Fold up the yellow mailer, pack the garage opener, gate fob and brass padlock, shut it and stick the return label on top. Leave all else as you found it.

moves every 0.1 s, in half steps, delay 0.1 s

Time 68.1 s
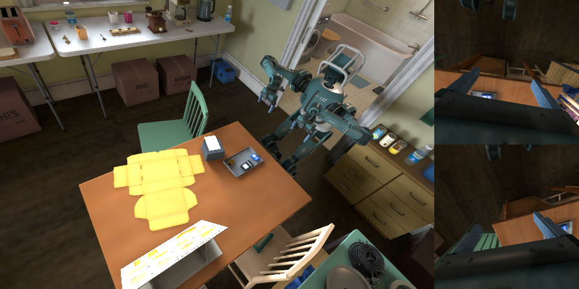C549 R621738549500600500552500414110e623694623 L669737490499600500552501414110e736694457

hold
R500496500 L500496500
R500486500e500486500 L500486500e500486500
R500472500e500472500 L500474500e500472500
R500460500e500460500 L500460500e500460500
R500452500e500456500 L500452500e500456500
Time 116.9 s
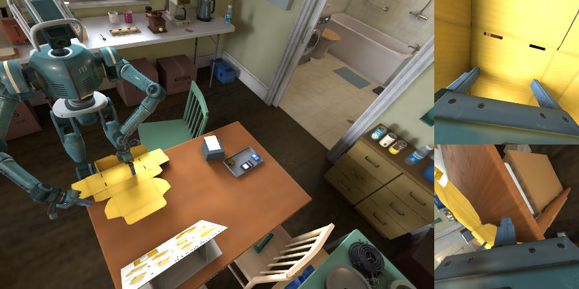C549 R386780369568572513429569487000e287720400 L417781427516596478558473423110e448687488

R538484533
R531476531
R522480525
hold
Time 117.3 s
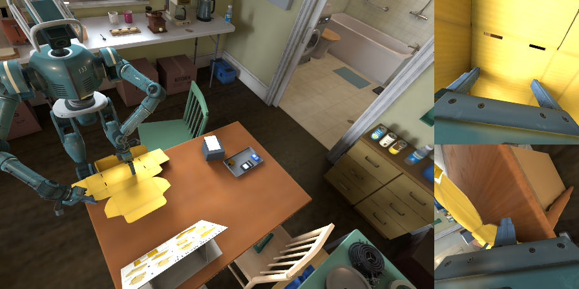C549 R390778373568573512428569487000e288720400 L417781427516596477558472424110e448687488

hold
hold
hold
R513478517 L505522495499502498500
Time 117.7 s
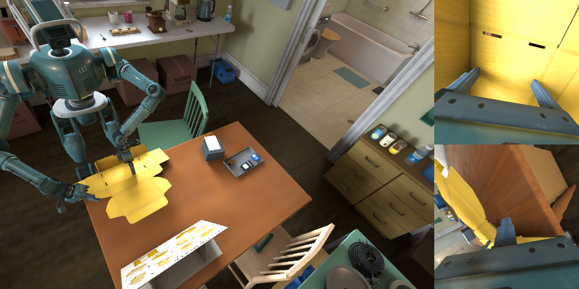C549 R392777376568572513429569487000e289720400 L417781428516596477558472423110e448687488

R523456531 L505524495505502503500
R542462540 L505526495507502504500
R554486537e536490496 L503526497508500506500
R562510535502500499500e551502502 L503526497510500507500
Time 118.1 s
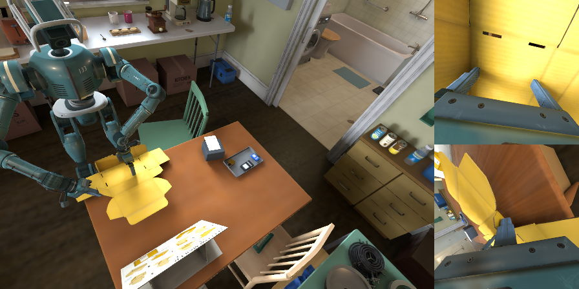C549 R397770381568572513429569487000e290717398 L417782427512598482559479422110e448688487

R558530529e555514511 L501526498512500507500
R553546525e553522518 L501526498512500507500
R543556521 L502526499510500507500
R529554515 L500526500508500506500
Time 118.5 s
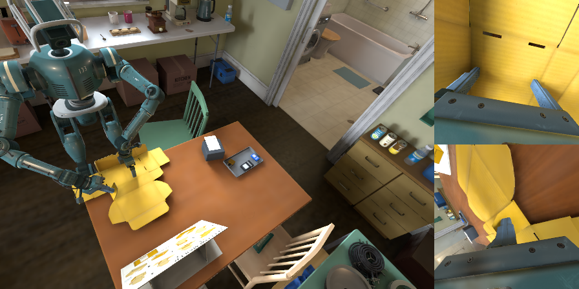C549 R409775387568572513429569488000e301719400 L418783427505600494560492420110e447690486

R520544511 L500524500507500504500
R509526504 L500522500502500501500
hold
R497500497
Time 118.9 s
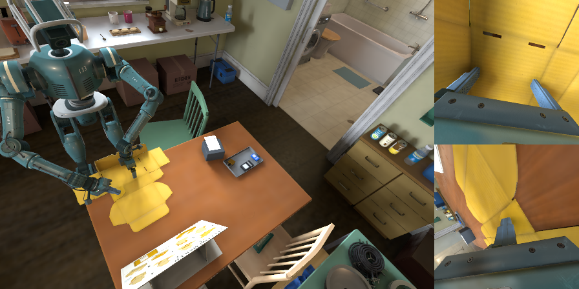C549 R413783390568572513429570487000e306723404 L418784427501600500560499420110e446692485

R490488493
R479470483
R470458473 L501516502502502499460
R459458464 L501492502502502499460
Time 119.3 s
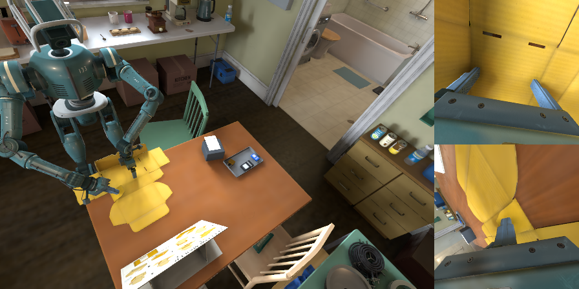C549 R411780388568572513429569488000e304722402 L418784427500600499560499420110e446692485

R449462460 L499460502501500502460e508470506
R442464458 L500420500498500501460e514446513
R446468463501500502540e470492490 L502400506498504499460e516438520
R468478488505510509540e474474489 L505418524497512497460
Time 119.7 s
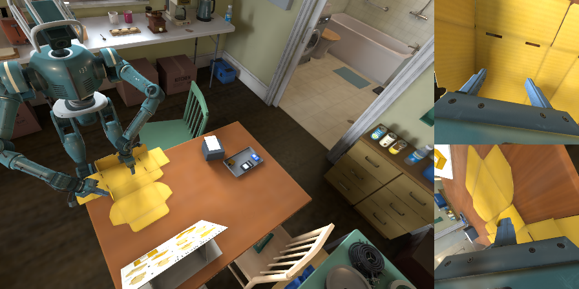C549 R401771380568572513429569488000e294718399 L418776427500600499560499420078e447686486

R491488521506522515540e489464484 L510448543493520496460
R505490538508530521540 L514474563488528493460
R505490540508532523540 L515486568485532492460
R506490542508530523540 L514492571485534490460
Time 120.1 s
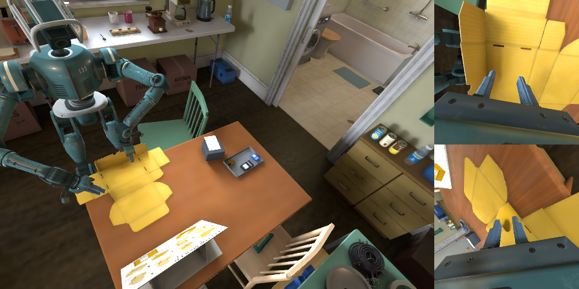C549 R397768382562578507422562500029e291712396 L419763435503600494549493413042e453677496

R506492542508530523540 L514494573487534489467
R505490540510532522540 L512494571487534489500
R504490543510532522540 L511496568485534492500
R504490543508532523540 L502504560485534492500e519524590
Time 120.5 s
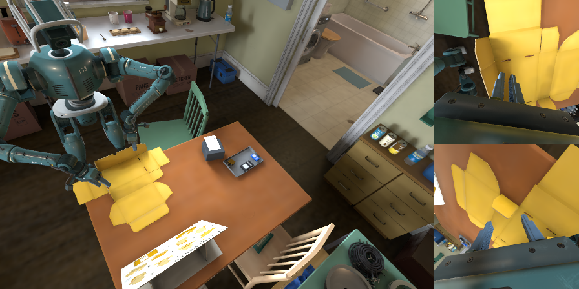C549 R398765391549587500415548522065e296708395 L422761450508598481525480405006e459674513

R504490543508530523536 L496514551485534492500e513542584
R504488543510530520500 L492522546485534490500e506544573
R503490541510530520500 L489526543485534490500e502536566
R503496541508530523500 L487526541485534490500e495540570
